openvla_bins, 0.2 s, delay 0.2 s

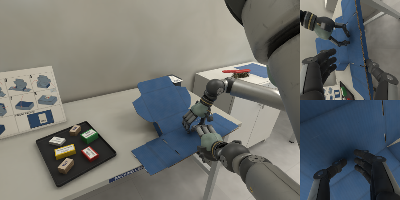R 200 141 901, -38 84 38, -89 -24 -38, 17, tips 0 -16 142, 23 18 146, 0 18 146, -23 18 146. L 195 160 717, -14 2 99, 6 100 -2, 75, tips 0 50 145, 23 -43 147, 0 -43 147, -23 -43 147. Base. Camera 577, 2 -88 -48

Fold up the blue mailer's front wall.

128 128 128 128 128 128 101 128 128 128 128 128 128 128 128 128 128 128 128 116 126 147 128 128 128 110 128 127 128 128 128 128 128 128 128 128 128 128 128 128 128
